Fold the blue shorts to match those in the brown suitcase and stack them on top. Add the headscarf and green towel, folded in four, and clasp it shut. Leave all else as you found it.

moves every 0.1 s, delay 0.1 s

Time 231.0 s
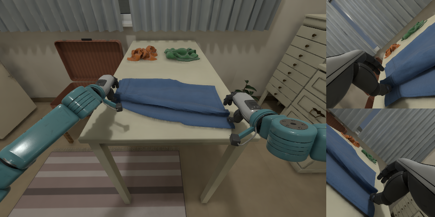C541 R559582343499583556499444583042t515518624i521575625m504575625e626542267 L449583373499582557501557418041t515481625i521425625m504425626e403578274 E495541

R497476502485500499500t500493500i500507500m500507500 L503479497489500500500t500507500i500493500m500493500
R496477503485500500500t501498500i500502500m500501500e495478507 L504480498488501500500t501502500i500499500m500499500
R492486507485500500500t501493500i500507500m500507500 L509486501486501500500t501507500i500494500m500494500
R487494511486500500500t500498500i500501500m500502500 L513494505485500500500t500501500i500499500m500499500
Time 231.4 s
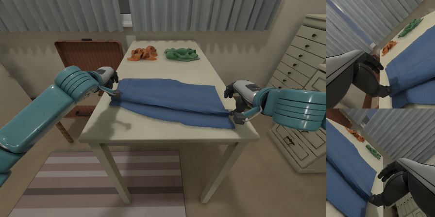C541 R557574344500592540499460592052t515513624i521581625m504581625e624536269 L450575371499590544501544410051t515486625i521420625m504420626e404572278 E495541

R485499514486500500500t500493500i500506500m500507500 L515498507485500500500t500506500i500493500m500493500
R484500514486500500500t500498500i500502500m500502500 L515498507485500500500t500502500i500498500m500498500
R484499514486500500500t500494500i500507500m500506500 L515498507485500500500t500507500i500493500m500493500
R485500514486500500500t500498500i500502500m500502500 L516498507485500500500t500503500i500498500m500498500
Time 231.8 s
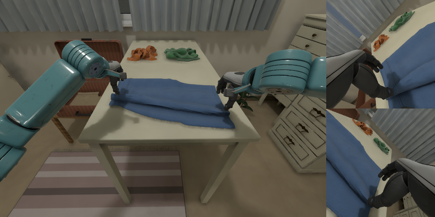C541 R551573348500598520499480598063t515508624i521585626m504586625e616530279 L456574373500597523500523403061t515491625i521415626m504415626e414563286 E495541

R485500515487500500500t500494500i500506500m500505500 L516498507485500500500t500506500i500494500m500494500
R485500514487500500500t500497500i500502500m500502500 L516498507485500500500t500503500i500497500m500497500
R485500514487500499500t500495500i500505500m500505500 L515498508486500500500t500505500i500495500m500495500
R486502513487500500500 L514500507487499500500
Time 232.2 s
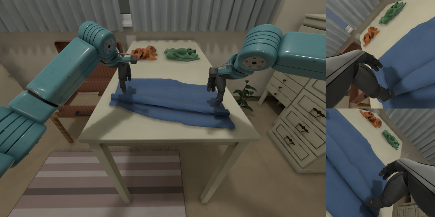C541 R545573354500600499499501600072t515503625i521590626m504590625e606526288 L463573375500600500500500400071t515496625i521410626m504410626e428552293 E495541

R489509508492500500500i500502500e481498512 L510509503491499500500
R494518502497500500500 L506518499496500500500
R496523498 L503524498499500500500
R497523497 L502524498
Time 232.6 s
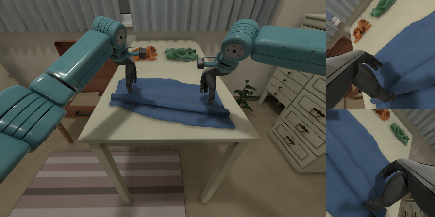C541 R540578356501599486499514599078t515500625i521593626m504593625e598527293 L467578376500599486500486401077t515499625i521407626m504407626e438547294 E495541

R499515498 L501515498
L500505499
hold
hold
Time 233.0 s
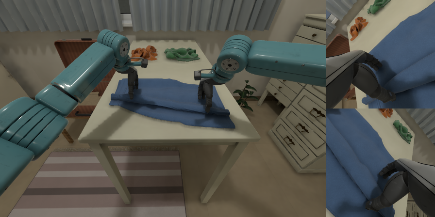C541 R539583356501599486499514599078t515500625i521593626m504593625e598529293 L468583375500599486501486401077t515499625i521407626m504407626e438550294 E495541

R500500495 L500501494
R500500489 L500501488
R500499485 L500500485e483510497
R500500485499500500500 L500500485499500499500
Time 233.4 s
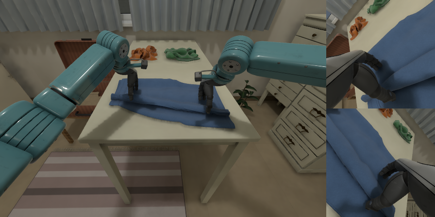C541 R539583353500599486499514599078t515500625i521593626m504593625e600529293 L468583373500599487501487401077t515499625i521407626m504407626e435553294 E495541

R500500485 L500500484
R500500485 L500501484
R500500485 L500500485
R501500485e506497495 L500500485
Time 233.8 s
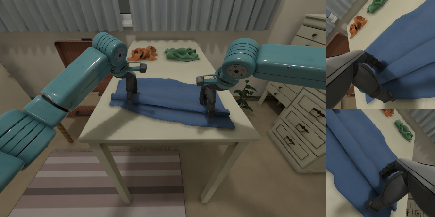C541 R539583346500599486499514599078t515500625i521593626m504593625e603529290 L468583365501599486501486401077t515499625i521407626m504407626e428558292 E495541

R500500485e506496495 L500500485
R500500485e506497495 L500500484
R500501485 L500501484
R500500485 L501500485
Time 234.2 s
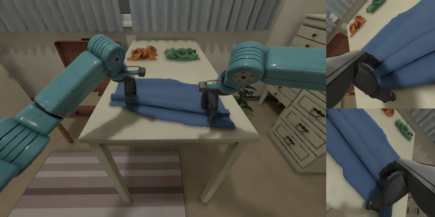C541 R540583339500599486499514599078t515500625i521593626m504593625e606528288 L468583358501599486501486401077t515499625i521407626m504407626e423561290 E495541

R500500485 L500501485
R500500485 L500500485
R500500485 L500500485
R500500485 L500500484
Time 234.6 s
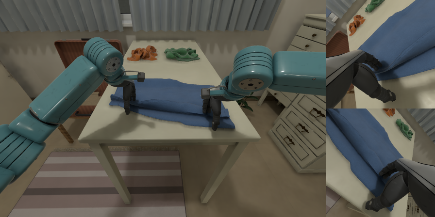C541 R540583333500599486499514599078t515500625i521593626m504593625e608528286 L468583352501599486501486401077t515499625i521407626m504407626e420564288 E495541

R500501485 L500500484
R500501485 L500500485
R500500485 L500500485
R500500486 L500500485
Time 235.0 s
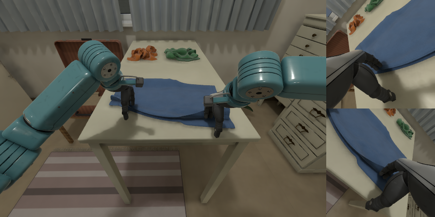C541 R540583327500599486499514599078t515500625i521593626m504593625e609528285 L468583346501599486501486401077t515499625i521407626m504407626e418566287 E495541

R500500485 L501500485e490498497
R500500485 L500500485e487493498
R500497487 L500498486e489492498
R500495490 L500495488e492492499
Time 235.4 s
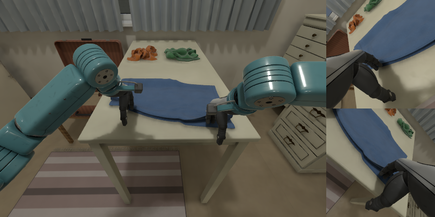C541 R540583321500599486499514599078t515500625i521593626m504593625e611528284 L468583339501599486501486401077t515499625i521407626m504407626e414566286 E495541

R500491492 L500490491e493488501
R500488494 L500487494e493483503
R500485496 L500485495e493480503
R501485496 L500485495e493480502
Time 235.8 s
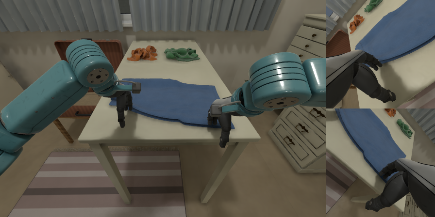C541 R540579317500599486499514599078t515500625i521593626m504593625e612525282 L468579335500599486501486401077t515499625i521407626m504407626e410559286 E495541

R500485496 L500485495e494479501
R500487496 L500486496e495481501
R500492498 L500491498e497488501
R500497500
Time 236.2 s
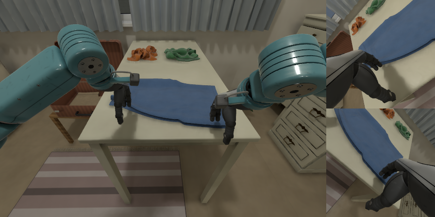C541 R540574316500599486499514599078t515500625i521593626m504593625e612523282 L468573333500599486501486401077t515499625i521407626m504407626e408553287 E495541

L500500500500500500500
hold
L499499502
L495495511e497487500
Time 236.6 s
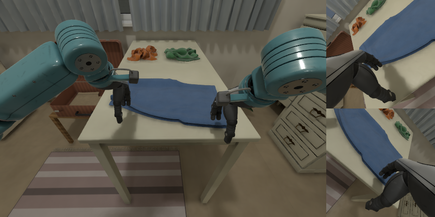C541 R540572315501599486499514599078t515500625i521593626m504593625e612523281 L468572333500599486501486401077t515499625i521407626m504407626e408551287 E495541

L490490521e496481500
L486488526
L486490527
L487495528
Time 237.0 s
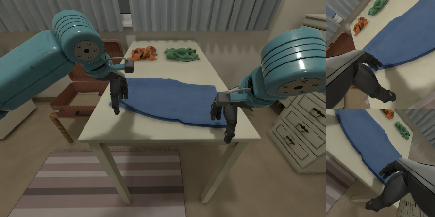C541 R540573315501599486499514599078t515500625i521593626m504593625e612523281 L464569342500599486501486401077t515499625i521407626m504407626e408545287 E495541

L487500529
L487502529501500501500
L487502529
L488501529
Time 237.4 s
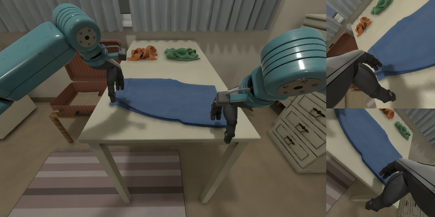C541 R540573315501599486499514599078t515500625i521593626m504593625e612523281 L458568354500599486501486401077t515499625i521407626m504407626e411544289 E495541

L487502530
L487502530
L487501529
L487501529
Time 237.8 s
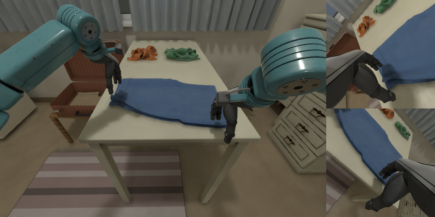C541 R540573315501599486499514599078t515500625i521593626m504593625e612523281 L453569367500599486501486401077t515499625i521407626m504407626e418541291 E495541

L488501528
L492501518
hold
hold
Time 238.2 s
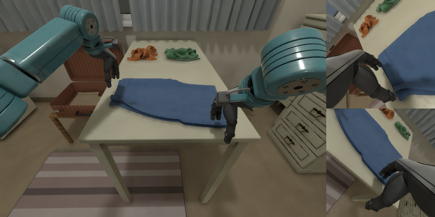C541 R540573315501599486499514599078t515500625i521593626m504593625e612523281 L448569376500599486501486401077t515499625i521407626m504407626e425537293 E495541

hold
L501506498
L500511496
L500513495
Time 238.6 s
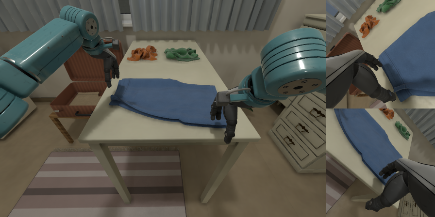C541 R540573315500599486499514599078t515500625i521593626m504593625e612523281 L449571376500599486501486401077t515499625i521407626m504407626e423540293 E495541

L500513495
L501513495
L500513495e490507497
L500512495500499499500
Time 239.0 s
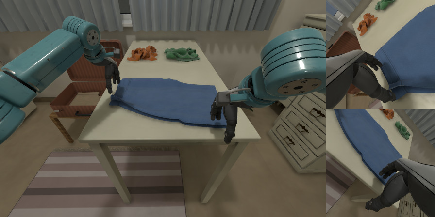C541 R540573315500599486499514599078t515500625i521593626m504593625e612523281 L449576374500599486501486401077t515499625i521407626m504407626e421543292 E495541

L500512495
L501512495
L500510494
L500507491
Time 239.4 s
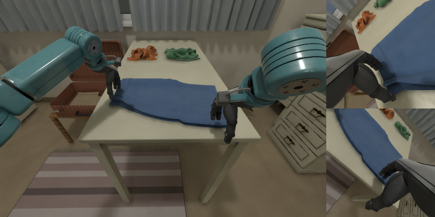C541 R540573315500599486499514599078t515500625i521593626m504593625e612523281 L449581372501599486502486401077t515499625i521407626m504407626e417546291 E495541

L500503488
L500501487
L500501486
L500501486
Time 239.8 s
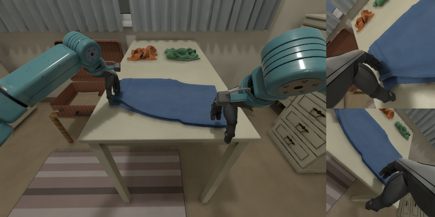C541 R540573315500599486499514599078t515500625i521593626m504593625e612523281 L449583366500599487502487401077t515499625i521407626m504407626e411550288 E495541

L500500486
L500501486
L500501487
L500501487
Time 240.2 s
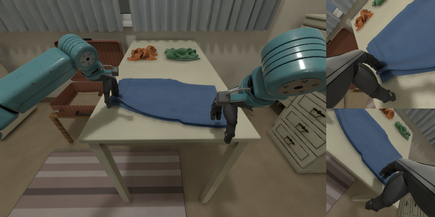C541 R540573315500599486499514599078t515500625i521593626m504593625e612523281 L449583360501599487502487401077t515499625i521407626m504407626e406552286 E495541

L500501486
L501501486
L500501487
L500500487e491499495
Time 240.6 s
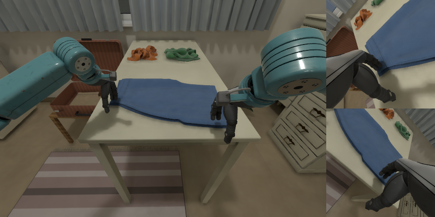C541 R540573315500599486499514599078t515500625i521593626m504593625e612523281 L449584354501599487502487401077t515499625i521407626m504407626e402553283 E495541

L500500487
L501499487
L500498487
L500497487
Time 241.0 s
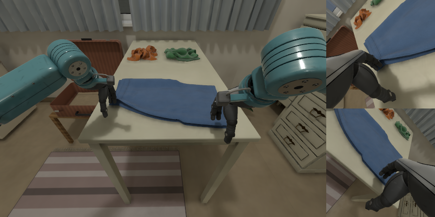C541 R540573315500599486499514599078t515500625i521593626m504593625e612523281 L449584349501599487502487401077t515499625i521407626m504407626e400553282 E495541

L500496487
L500495488
L499494489
L498492492
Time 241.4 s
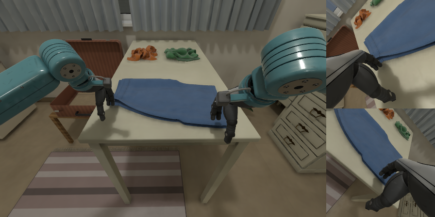C541 R540572315500599486499514599078t515500625i521593626m504593625e612523281 L449582343501599487502487401077t515499625i521407626m504407626e396553279 E495541

L496489496
L495488497
L495488497
L495488497
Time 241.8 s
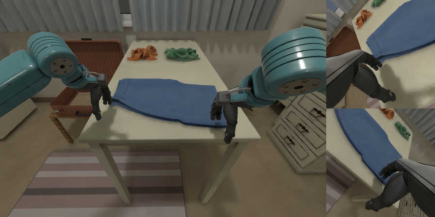C541 R540573315500599486499514599078t515500625i521593626m504593625e612523281 L447577341501599487502487401077t515499625i521407626m504407626e395551279 E495541

L494488497
L494488497
L495487497
L495487498
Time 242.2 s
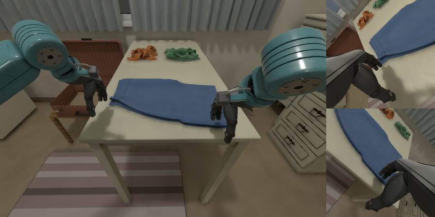C541 R540572315501599486499514599078t515500625i521593626m504593625e612523281 L445572340501599487502487401077t515499625i521407626m504407626e394549278 E495541

L495488498
L495488497
L495489497
L497493498
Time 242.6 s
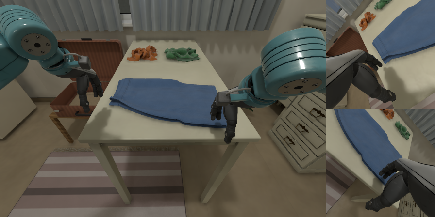C541 R540573315501599486499514599078t515500625i521593626m504593625e612523281 L443566339501599486502486401077t515499625i521407626m504407626e393546278 E495541

hold
hold
hold
R500498500 L500498500
R500493499e501501499 L500492499e502496498
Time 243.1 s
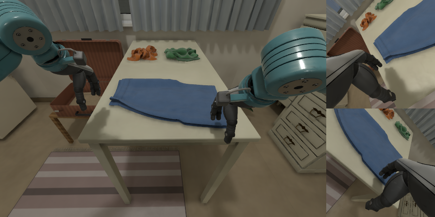C541 R540573315501599486499514599078t515500625i521593626m504593625e612523281 L442565338501599486502486401077t515499625i521407626m504407626e393546277 E495541

R500485499501500501500e500501499 L500485499501500500500e505492497
R501479499e499498498 L500479498e508488496
R501476499e498494498 L500475499e510485497
R500474500e496491498 L500474500e510482497
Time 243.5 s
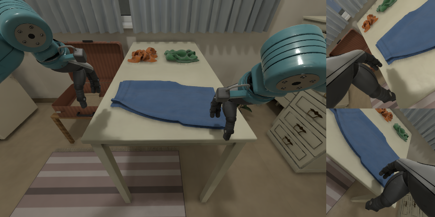C541 R539572319500599487499513599078t515500625i521593626m504593625e611528284 L442564341501599487502487401077t515499625i521407626m504407626e395547280 E495541

R500477499e496489497 L501478500e508482496
R500480500e497488497 L500480500e507482495
R499480500e497488497 L500480500e507482495
R500479500e496487496 L500479500e507481495
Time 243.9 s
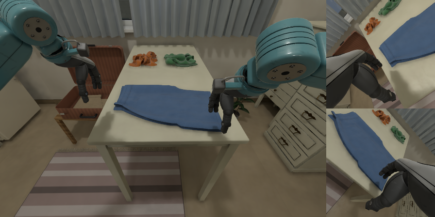C541 R539571323500599486499514599078t515500625i521593626m504593625e610532287 L442563346501599487502487401077t515499625i521407626m504407626e398548283 E495541

R500480500e497486496 L500480500e507481495
R500480501e497487496 L500480500e507482495
R500480500e496488497 L500480501e507481495
R500481500e496488496 L500481501e507481495
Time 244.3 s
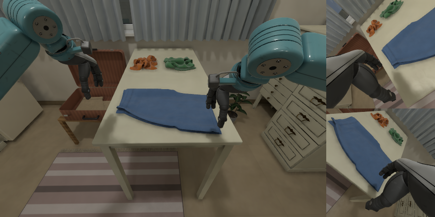C541 R539571328500599486499514599078t515500625i521593626m504593625e608536290 L441564351501599487502487401077t515499625i521407626m504407626e401549286 E495541

R500480501e496487496 L500480500e508481496
R500480501e495489497 L500480500e508482496
R500482501e495492498 L500482501e509484496
R500487501e495494497 L500488501e508487496
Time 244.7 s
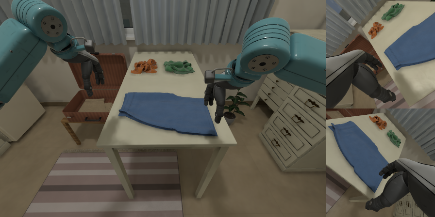C541 R538572332500599486499514599078t515500625i521593626m504593625e606541293 L441564355501599487502487401077t515499625i521407626m504407626e403552288 E495541

R500493501e495500498 L500495501499500500500e507493497
R500499500e496505500 L500500501e505500499
R500501501499501499500
hold
